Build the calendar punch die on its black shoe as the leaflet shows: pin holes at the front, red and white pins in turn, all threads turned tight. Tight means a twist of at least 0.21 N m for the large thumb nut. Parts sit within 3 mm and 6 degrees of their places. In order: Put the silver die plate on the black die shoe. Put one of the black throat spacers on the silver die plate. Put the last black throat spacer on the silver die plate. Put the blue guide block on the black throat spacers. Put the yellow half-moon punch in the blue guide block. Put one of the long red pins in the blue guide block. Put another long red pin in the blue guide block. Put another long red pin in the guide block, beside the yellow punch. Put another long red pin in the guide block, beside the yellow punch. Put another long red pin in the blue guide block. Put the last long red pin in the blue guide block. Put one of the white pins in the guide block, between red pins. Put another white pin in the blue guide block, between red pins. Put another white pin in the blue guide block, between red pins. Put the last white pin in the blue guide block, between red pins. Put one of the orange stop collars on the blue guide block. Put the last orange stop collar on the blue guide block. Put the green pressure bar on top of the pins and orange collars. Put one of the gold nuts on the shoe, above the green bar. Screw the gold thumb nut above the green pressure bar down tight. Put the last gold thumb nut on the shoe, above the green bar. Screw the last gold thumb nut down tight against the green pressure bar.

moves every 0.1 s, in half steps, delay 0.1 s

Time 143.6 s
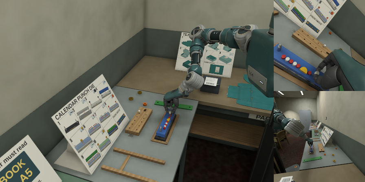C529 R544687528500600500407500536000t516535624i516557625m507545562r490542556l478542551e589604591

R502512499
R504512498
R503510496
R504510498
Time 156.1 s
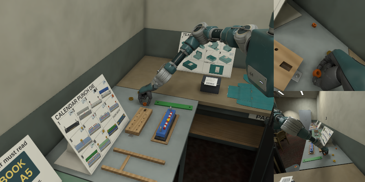C529 R512704577500600500407500536010t515529625i515565626m506544574r490540566l479539559e593600593

R504496498t500508498i501492498m500500497r500500497l500501498
R506476495t501511497i502489497l501500497
R513452489m500500497r500500497l501501497
R529434473t501511497i501489497m500500497r500500497l501501498
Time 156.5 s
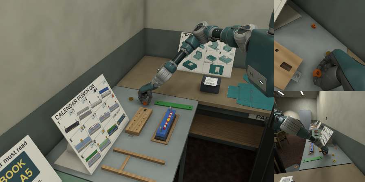C529 R513699576500600500407500536008t515530624i516563625m507544571r490540563l479539556e596598595

R547430455t501507498i500493498m500500497l500500498
R561440439t501506499i500494499m500500497r500500497l500500498
R571454430t502507498i501493498m500500497l500500498
R577470425t502509498i501491498m500500497r500501497l500501498
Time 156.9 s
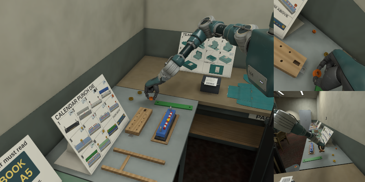C529 R525686565499600500407499536009t515530624i515564625m507544567r490540560l479540554e604592598

R579476424t502510497i502490497m500500497l500501498
R576482427t501511497m500500497r500501498
R570484433m500501498r500501498l500501499
R559488442i501490497l500501499
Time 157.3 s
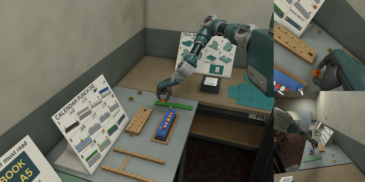C529 R541682550499600500407499536008t515530624i516563625m507544563r490541557l478541552e606591598

R545492456r500501499
R527498473t502509498i501491498r500501499
Rt501506499i500495499
Rt501504499i500496499m500500501r500500501l501500501
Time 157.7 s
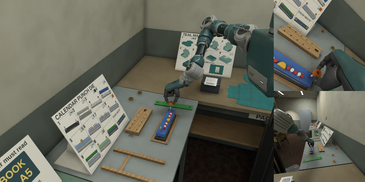C529 R547681544500600500407500536009t515530624i515564626m507545563r490542556l478542551e605592598

Rm500499502r500500502l501499502
Rm500499503r500500502
R502502499r500500502l500499502
R504508498
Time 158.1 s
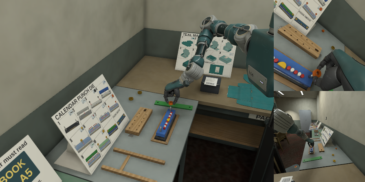C529 R547682544500600500407500536009t515530624i515564625m507544566r490542558l479541553e605592598

R503512496
R503512496
R504512498
R504510498
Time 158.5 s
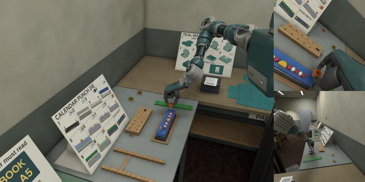C529 R547684544500600500407500536009t515530624i515564625m507544566r490542559l478540554e604593598

R501510497
R501510497
R502510499
R502510499
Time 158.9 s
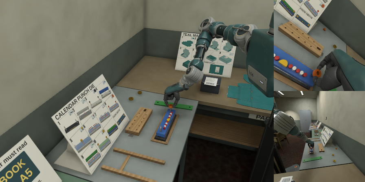C529 R547687544500600500407500536009t515530624i515564625m507544566r490542559l478540554e603594597

R502512499
R503512496
R503510496
R502510499
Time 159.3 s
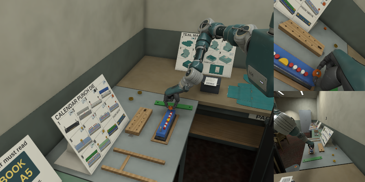C529 R547689544500600500407500536009t515530624i515564625m507544566r490542559l478540554e602596597

R502510499
R502510499
R501510497
R501510497
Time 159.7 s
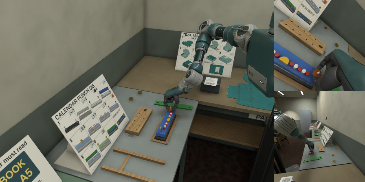C529 R547692544500600500407500536009t515530624i515564625m507544566r490542559l478540554e601597597

R502506499e495498498
R502502499e496494500
hold
hold
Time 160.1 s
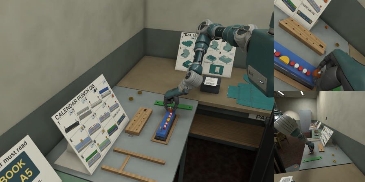C529 R547693544500600500407500536009t515530624i515564625m507544566r490542559l478540554e600597596

Rm500500501
R502498499t500502500i500498500
R502496499t500499500i500501500m500500499
R502492499t500499500i500501500m500500499
R501474497t500498500i500502500
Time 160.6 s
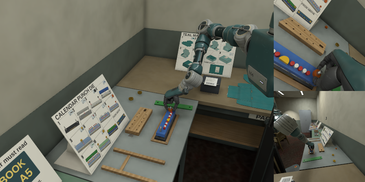C529 R547692544500600500407500536011t515528624i515565626m507544566r490542559l478540554e601597596

R499452498t500498500i500503500
R490428503t500495500i500505500m500500502r500500501l500500501
R477416507500498500500t500490500i500510500m500500505r500500502l500499502
R455416513500494500500t500490500i500510500r499500503l501498503
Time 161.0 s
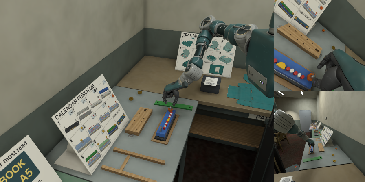C529 R544679545500600500407500536019t515523624i515571626m507544568r490542560l478540555e606590598

R437428517500488500500m499500505l501499503
R418448524500484500500m499500504r500500502l501499502
R406466526500484500500r500500502l500500502
R400478528501484502500
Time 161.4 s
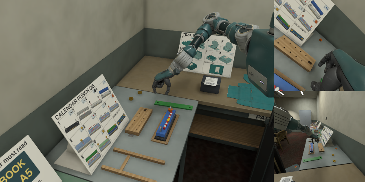C529 R527667550500600500404501527029t515516624i515578626m506543573r490542563l479538558e606588599

R399486529501482502500m500500501r500499501
R399488529501482502500r500499501l500500501
R397486530501484502500
R399488529501484502500r500499501e444510481
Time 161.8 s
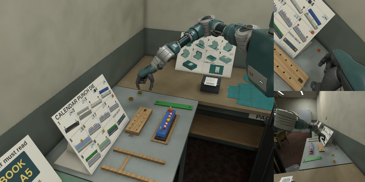C529 R505664557500600500401500514030t515516624i515578626m506543574r490541565l478539559e597591596

R399488529501482502500
R399488529501482502500r500499501
R399488529500484500500r500500501
R399488529501484502500
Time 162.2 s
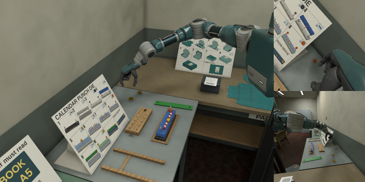C529 R483662563501600499400501502030t515516624i515578626m506543574r490540566l478539560e583594590

R399488529501484502500
R403490529503484501500
R407488528503484501500
R422490522501486502500
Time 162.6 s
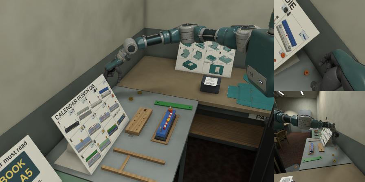C529 R461660570500600500401500490030t515516624i515578626m506543574r490540566l478539560e567597577

R441492515501490502500
R470496508
R494498501503498501500
hold
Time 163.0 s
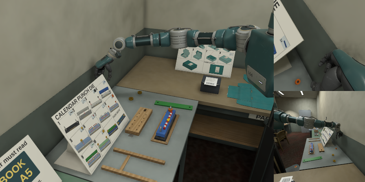C529 R453659572500600500401500485030t515516624i515578626m506543574r490540566l478539560e557599567

hold
hold
R505498496500500500500
R505500496
R505508497e495508494
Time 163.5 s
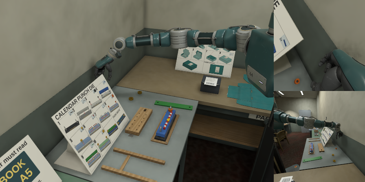C529 R453659572500600500401500485030t515516624i515578626m506543574r490540566l478539560e557599567

R505522497e495522494
R505532497e495538494
R505544496e494546492
R505550496e493550490
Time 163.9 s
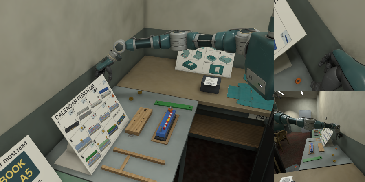C529 R453665572500600500401500485030t515516624i515578626m506543574r490540566l478539560e557605567

R503544496e494548492
R505542497e495546494
R505540497e495546494
R505540497e495546494
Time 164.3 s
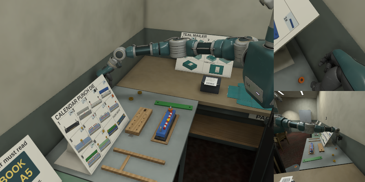C529 R453676572500600500401500485030t515516624i515578626m506543574r490540566l478539560e557615567

R505540496e494546492
R503536496e495542494
R503538496e495544494
R504540498e495548494
